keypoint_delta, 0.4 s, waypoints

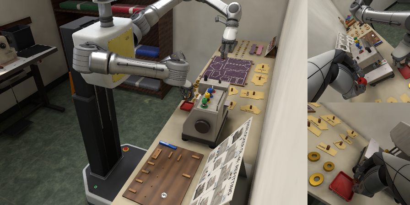R 154 818 1268, 0 100 0, 90 0 -43, 15, tips 16 37 136, 26 70 135, 7 67 135, -11 47 60. L 360 566 1289, 0 100 0, 32 0 95, 14, tips 16 -34 134, 26 -64 135, 8 -64 135, -11 -46 60. Base. Camera 894, -2 55 83, 100 4 0

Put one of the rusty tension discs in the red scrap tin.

R501510501513500493487500506t499511497i499493498m500497499r500500500 L500500500495500487504500514t494489496i499505498m499506498r500500500 B500500500
